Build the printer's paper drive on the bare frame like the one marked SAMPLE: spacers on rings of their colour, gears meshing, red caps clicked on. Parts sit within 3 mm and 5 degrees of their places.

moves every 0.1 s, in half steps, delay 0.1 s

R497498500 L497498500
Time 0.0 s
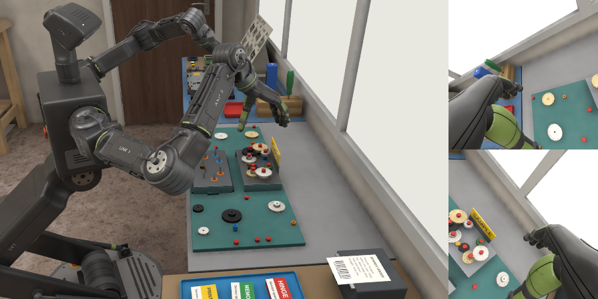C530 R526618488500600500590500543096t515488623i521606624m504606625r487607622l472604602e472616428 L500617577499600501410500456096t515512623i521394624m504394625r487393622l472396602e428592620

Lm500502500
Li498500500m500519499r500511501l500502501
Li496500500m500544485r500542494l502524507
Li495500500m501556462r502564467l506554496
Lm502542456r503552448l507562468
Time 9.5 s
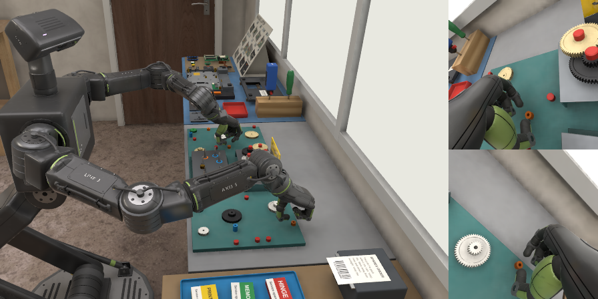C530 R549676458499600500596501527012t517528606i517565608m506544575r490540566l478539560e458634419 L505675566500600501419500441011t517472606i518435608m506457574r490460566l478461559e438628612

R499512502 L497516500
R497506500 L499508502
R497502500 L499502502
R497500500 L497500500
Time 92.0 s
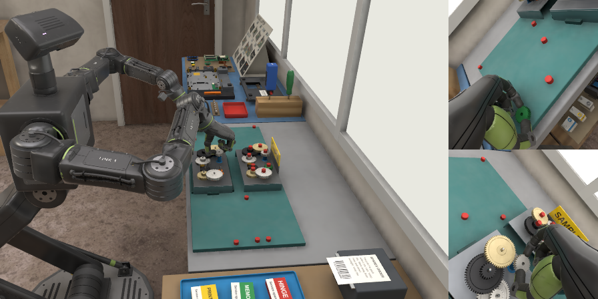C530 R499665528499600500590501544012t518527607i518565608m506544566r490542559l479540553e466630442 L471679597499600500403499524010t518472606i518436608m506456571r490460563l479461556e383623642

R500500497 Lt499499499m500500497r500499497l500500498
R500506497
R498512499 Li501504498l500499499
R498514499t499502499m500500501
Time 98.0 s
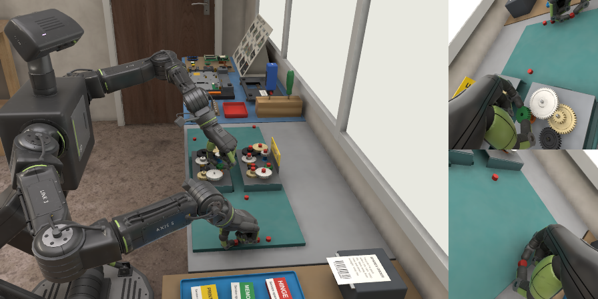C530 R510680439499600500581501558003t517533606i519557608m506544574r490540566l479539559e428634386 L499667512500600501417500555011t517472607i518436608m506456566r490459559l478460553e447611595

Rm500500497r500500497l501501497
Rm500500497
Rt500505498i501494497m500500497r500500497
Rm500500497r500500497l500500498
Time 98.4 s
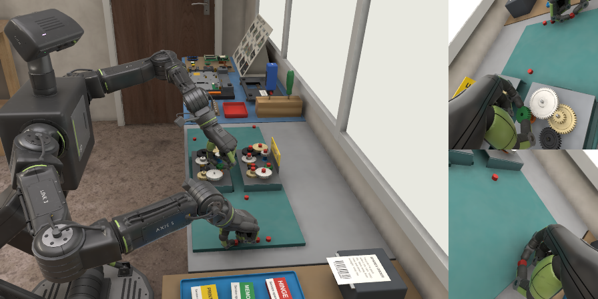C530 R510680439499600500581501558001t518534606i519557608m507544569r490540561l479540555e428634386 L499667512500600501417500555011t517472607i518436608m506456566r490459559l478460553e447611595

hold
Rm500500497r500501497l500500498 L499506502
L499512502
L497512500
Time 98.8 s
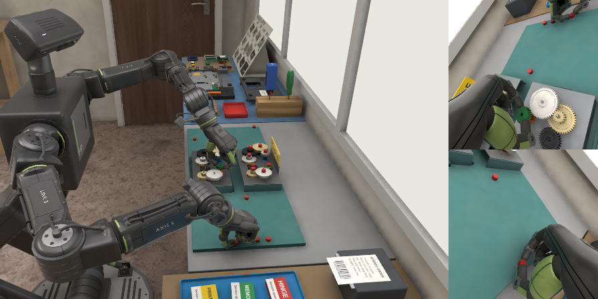C530 R510680439499600500581501558001t518534606i519557608m507544566r491540558l479540553e428634386 L499667512500600501417500555010t517472607i518436608m506456566r490459559l478460553e447612595

R498496503m500501498r499501499l500501499 L497506500t500499499i500503499m500500501
R498486506 L499502502i500501500m500500501
R495474514 Lt500501500i500499500m500500499
R487466538i501493496r500502499l500501499 Lt500504501i500497500m500500499
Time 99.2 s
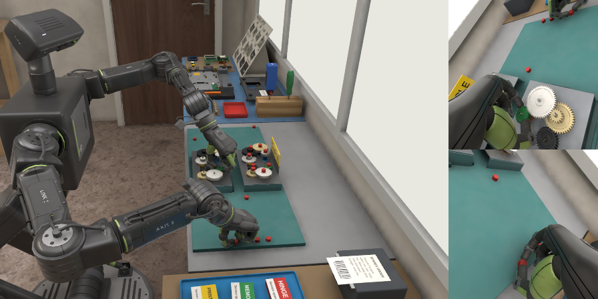C530 R510679439499600500581501558002t518534606i519557608m507545563r490541557l478541552e428634386 L499669512500600501417500555011t517472607i518436608m506456567r490459559l478460553e447613595

R478464566 L498496503t500506502i500495500
R472466587e528488516 L498486503499498502500t500504501
R470468597499498502500e536490522 L500474507499496502500t499501499m500500503r500500502l500500502
R469470602 L507464528500494500500i499499499m500500506r500500503l501501504
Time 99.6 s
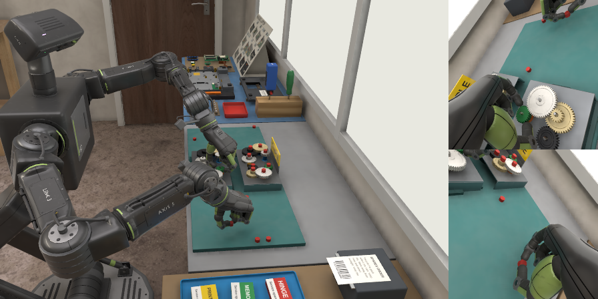C530 R507673449499600500581500558002t518534606i519557608m507545563r490543556l478542551e431632388 L499669512500600501417500555017t517477608i518433608m506456566r490459559l478460553e447612595

R468474603 L516460552500492500500t500496498i500501499m500500508r500501507l501501506e484476525
R466476605 L522468574500492500500i500504499m500500505r500501505l501501504
R466480605 L527480590500492500500t500496500i500503500m500500503
R466482605 L531492596500492500500t500499500
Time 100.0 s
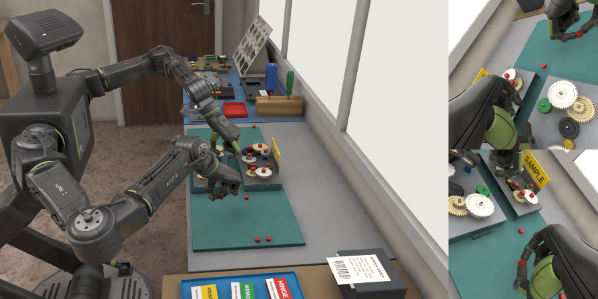C530 R500667473499600500581501559002t518534606i519557608m507545563r490543556l478542551e442632396 L503661522499600501414499550015t517474606i517432607m506456573r490460565l479461559e444608600

R466486605 L531498596500492500500t500498500
R466490605 L531502596500490500500t500500499i500502500
R468492603 L531504596500490500500t500499500i500501500e476510535
R473500590 L531506596500492500500t500499500i500502499e476510532
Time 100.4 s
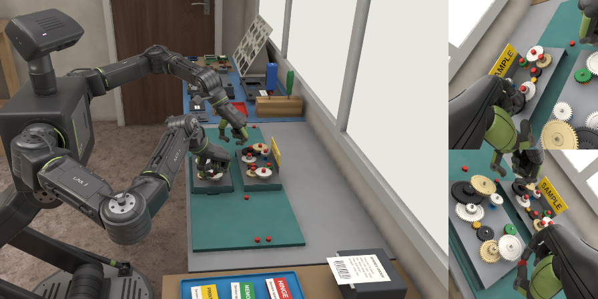C530 R493664496498600500581501559002t518534606i519557608m507545563r490543556l478542551e454632410 L509661542499600500411499545011t517472606i517434608m506457574r490460566l479461559e438611611

R477508570 L531508596501492498500t500500501i500499500e480514527
R485514544 L530512593501492498500e483516522
R492512521 L532510591500492500500e483514520
R495508506 L530514593500490500500e489516514
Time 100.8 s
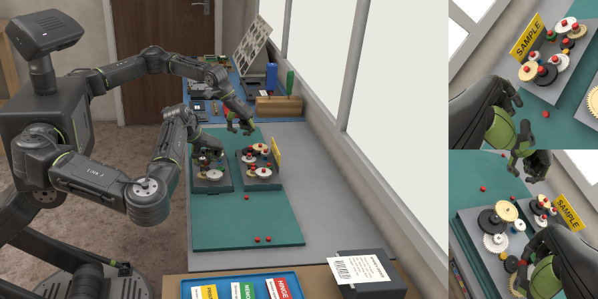C530 R488666512498600500581501559002t518534606i519557608m507545563r490543556l478542551e460632423 L516663563499600500408499539011t517472606i518435607m506457574r490460566l479461559e433614617

L529516592500490500500e492516511
L529516592501492498500
L532518591501492498500
L532522591500490500500
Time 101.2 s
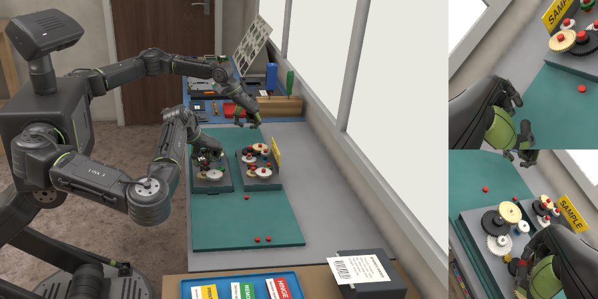C530 R488667513498600500581501559002t518534606i519557608m507545563r490543556l478542551e461633424 L523667584499600500406499533012t517472607i518434608m506456574r490460566l479461559e430617620

L530522587500490500500
L524522575501492498500
L517520560503492500500
L511518538
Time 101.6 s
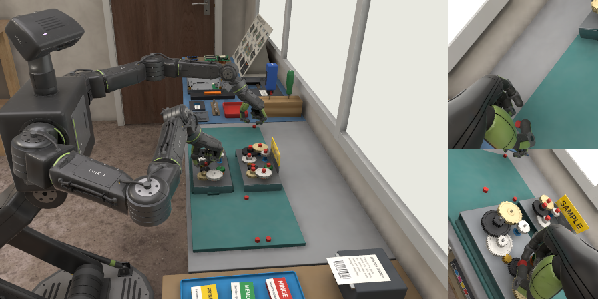C530 R488667513498600500581501559002t518534606i519557608m507545563r490543556l478542551e461633423 L529672602499600499404499527012t517472607i518434608m506456574r490460566l479461559e432622619

L506512519501496498500
L501506506
L499498502
hold
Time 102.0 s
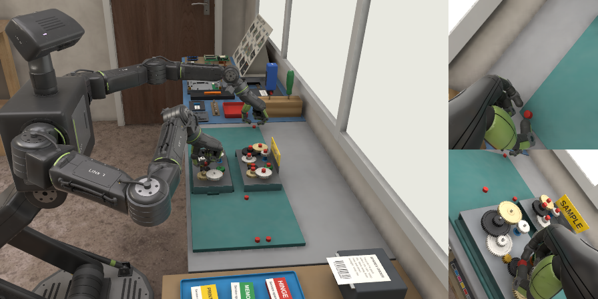C530 R488667513498600500581501559002t518534606i519557608m507545563r490543556l478542551e461633423 L531676608499600500403499524012t517472607i518434608m506456574r490460566l479461559e433625617

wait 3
R500500497 L499496494
R499500494
L499496494
hold
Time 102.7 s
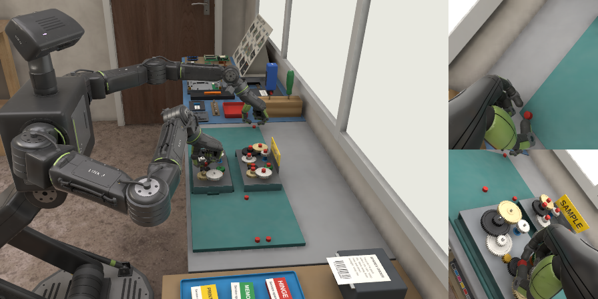C530 R488667512498600500581501559002t518534606i519557608m507545563r490543556l478542551e461633423 L531676608499600500403499524012t517472607i518434608m506456574r490460566l479461559e433625617

hold
hold
L497502498
R498500499 L497506498
R498504499 L497510500
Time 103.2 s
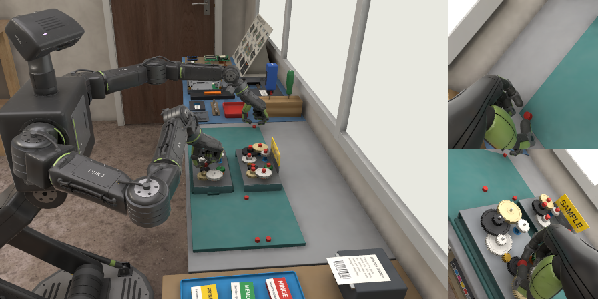C530 R488667512498600500581501559002t518534606i519557608m507545563r490543556l478542551e460633423 L531676608499600500403499524012t517472607i518434608m506456574r490460566l479461559e433625617

R498506499 L498512499
R498508499 L497510498
R498508499 L497506498
hold
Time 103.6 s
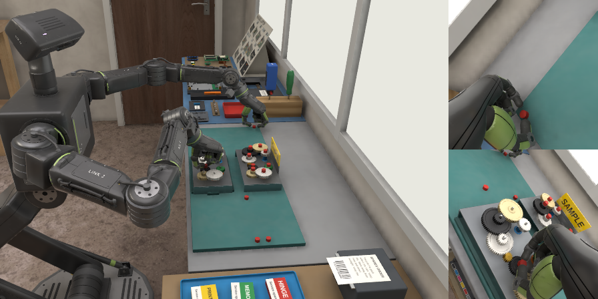C530 R488669513498600500581501559002t518534606i519557608m507545563r490543556l478542551e460634423 L531679608499600500403499524012t517472607i518434608m506456574r490460566l479461559e433626617

hold
Lt500495500i500505500
Rt500504499i501493495
hold
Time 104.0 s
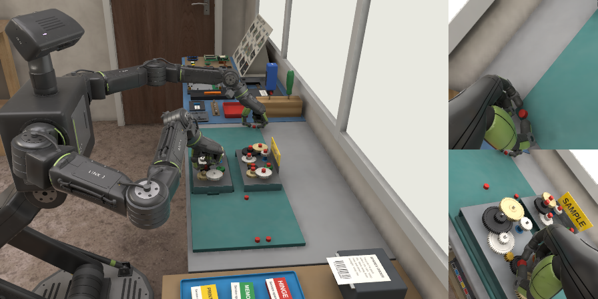C530 R488670513498600500581501559002t518534606i519557608m507545563r490543556l478542551e460635423 L531679608499600500403499524010t517471607i517435608m506457574r490460566l479461559e433626617

Li501505500
Li501505500
Lt501498500i501505500
Lt501501500i500501500
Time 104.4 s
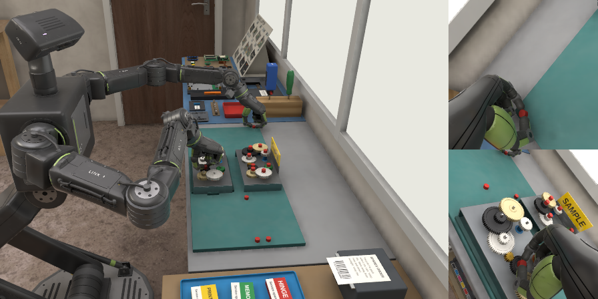C530 R488670513498600500581501559002t518534606i518557608m507545563r490543556l478542551e460635423 L531679608499600500403499524003t517467607i518441608m506456574r490460566l479461559e433626617

Lt501499498i500502498m500500499
Lt500496497i500504497m500500497r500500497l500500498
Lt501494497i501505497l501500497
Lt500495498i501504498m500500497r500500497
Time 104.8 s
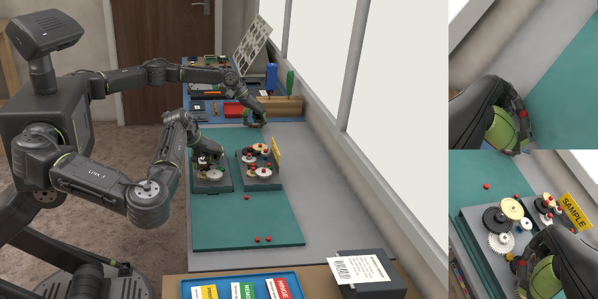C530 R488670513498600500581501559002t518534606i518557608m507545563r490543556l478542551e460635423 L531679608499600500403499524002t518467606i519443607m507456573r490460565l479461559e433626617

Lt500495498i501506498m500500497r500500497l501499497
Lm500500497
Lm500500497r500500497l500500498
Lt501495498m500500497r500499497l500500498
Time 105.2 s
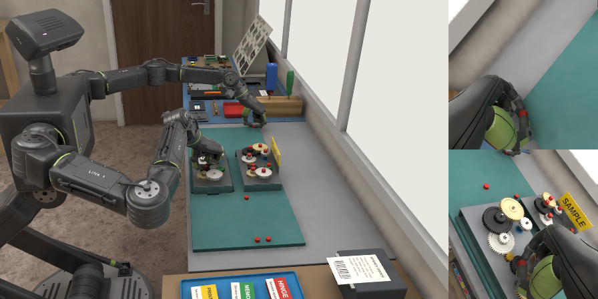C530 R488670513498600500581501559002t518534606i518557608m507545563r490543556l478542551e460635423 L531679608499600500403499524001t517466606i519443608m507456569r490460561l479460555e433626617

Rt500507497i502491495
R498500499t501514493i503486490m500500501r500500501l501499501 Lm500500497r500499497l500499498
R498502499t502520488i504481485
R497506498
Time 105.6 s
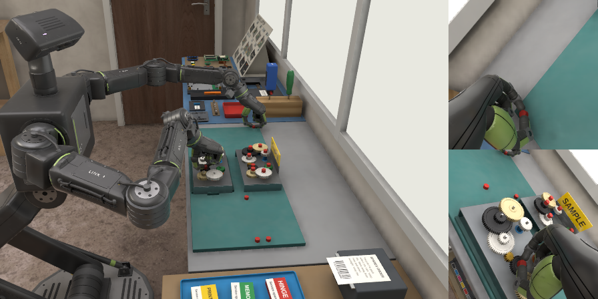C530 R488670513499600500581501559002t518534606i519557608m507545563r490543556l478542551e460635423 L531679608499600500403499524001t518466606i518443608m507456566r490459558l479460553e433626617

R497510498t502520489i504480485r500500499 Lm500499498r499499499l500499499
R497512498i504479485m500500499l500501499
R497514498
hold
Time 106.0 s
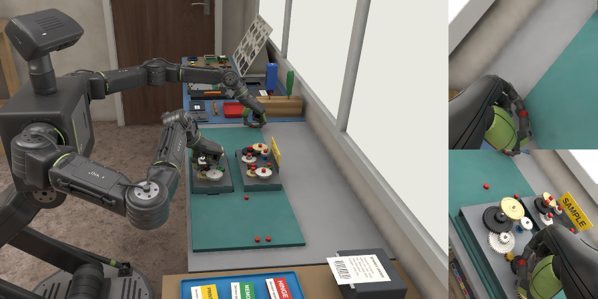C530 R488670513499600500581501559002t518534606i519557608m507545564r490543556l479541551e460635423 L531679608499600500403499524002t518466606i518443608m507455563r490458556l478459551e433626617

hold
R500506497
R498500499
R497496498
R497494498
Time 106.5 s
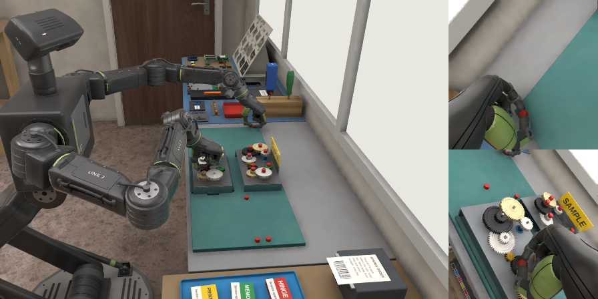C530 R488670513499600500581501559001t517534606i519557608m507545563r490543556l478542551e460635423 L531679608499600500403499524002t518466606i518443608m507455563r490458556l478459551e433626617

hold
hold
Rt501511495i502488493 L495486494e502486501
Rt500499500i500499500e500494497 L491476486
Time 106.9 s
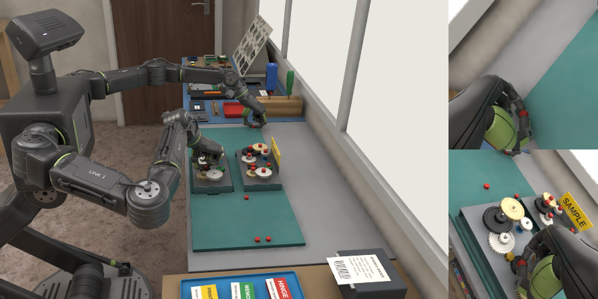C530 R488670513498600500581501559001t517535606i519557609m507545563r490543556l478542551e460635423 L531679608499600500403499524002t518466606i518443608m507455563r490458556l478459551e433626617

Rt500498500i500502500 L479470462
R500496497t500495500i500504499 L465472436
R500488497500504500500t500494500i499508499m500499503r500499502l500499501 L454470418
R503476492500506500500t500497500i499504499m500499505r500497503 L448468409
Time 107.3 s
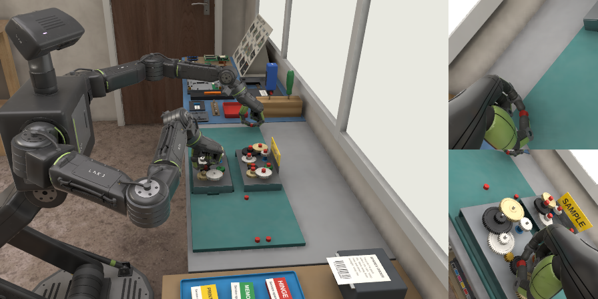C530 R488669513498600500581501559004t517533606i518559609m507545563r490543556l478542551e460634423 L527674600499600500403499524002t518466606i518443608m507455563r490458556l478459551e430621620

R521474478500510500500t500497500i499505499m500500506r500498506l501498505 L448470406
R540476463500514500500t500499500m500500506r500499504l500499503 L448472406
R556484449500516500500i500502500m500500506r500500503l501499506 L449474404
R564492441501516498500r500500502l500499504 L448474403e508476489
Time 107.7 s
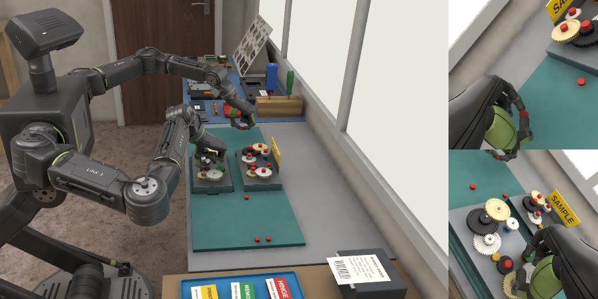C530 R493665509498600500585502553011t517528606i517565608m507544569r490540561l479540555e460631421 L517668581500600501403500523002t518466606i518443608m507455563r490458556l478459551e427616623

R567502440501516498500m500500503r500500502l501499504 L448474403e512474484
R567508440498518499500r500500502l500500502 L446476405e518478479
R565520444498518499500r500500502 L446480405t500495498i502507496r500499499e521478476
R560530447501516498500r500500502 L447482408
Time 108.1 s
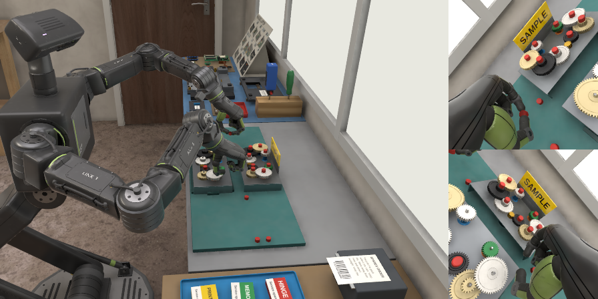C530 R507665496499600500591501542011t517528606i518566608m507544574r490540563l479539559e457632416 L506663560500600501403500523002t518466606i518443608m507455563r490458556l478459551e429611620

R547540458500516500500r500500502 L453490420
R532540471498516499500 L462492434
R515532486500512497500e498508499 L474500455
R505522496 L484506475
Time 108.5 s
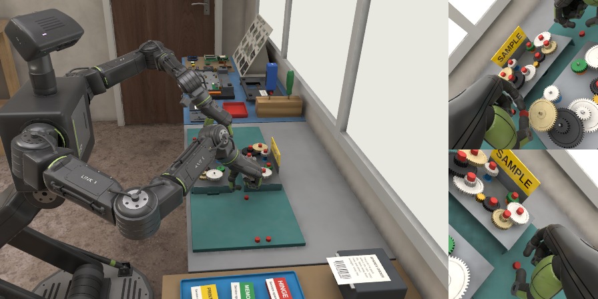C530 R518673487499600499595502531011t517528606i518566608m507544574r490540566l479539559e456635415 L497661543500600501403500523001t517466606i520443608m507455563r490457556l478459551e434608614

R500508500500504500500 L492506491
R497502500500502500500
hold
R497498500
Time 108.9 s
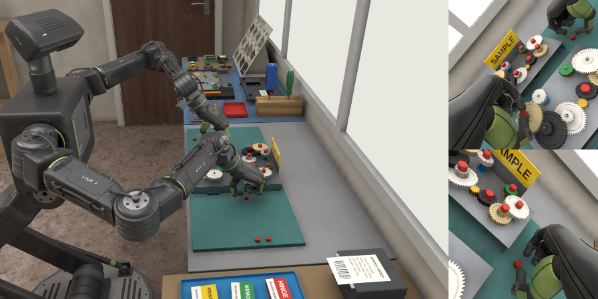C530 R519677486499600500596501527011t517528606i518566608m507544574r490540566l479539559e456636415 L495662539500600501403500523001t517466606i520443608m507455563r490457556l478459551e435608613

hold
hold
R498496503 L499498502
L498498503
hold
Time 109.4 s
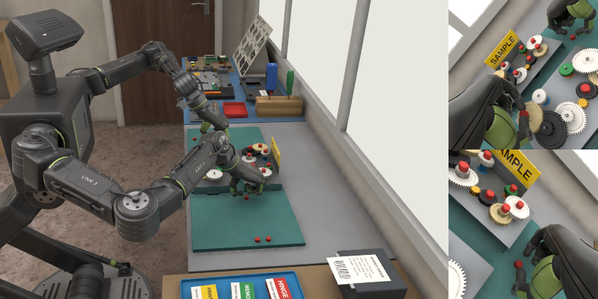C530 R519676486499600500596501528011t517528606i518566608m507544574r490540566l479539559e456636415 L495662539500600500403500523001t517466606i520443608m507455563r490457556l478459551e435608613

hold
hold
R497502500 L500500500
R499508502 L499502502
R499512502 L499504502
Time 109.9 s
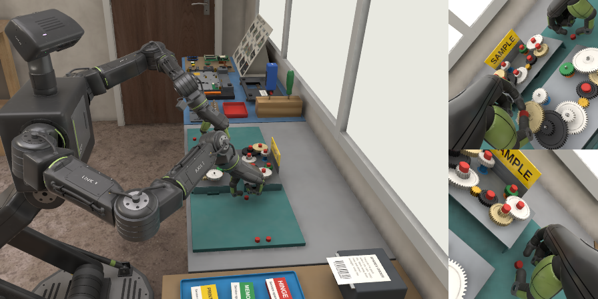C530 R519677487499600500596501528011t517528606i518566608m507544574r490540566l479539559e456636415 L495662540500600500403500523001t517466606i520443608m507455563r490457556l478459551e435608613

R498512499 L497506500
R498510499 L497506500
R498508499 L497506500
L497504500
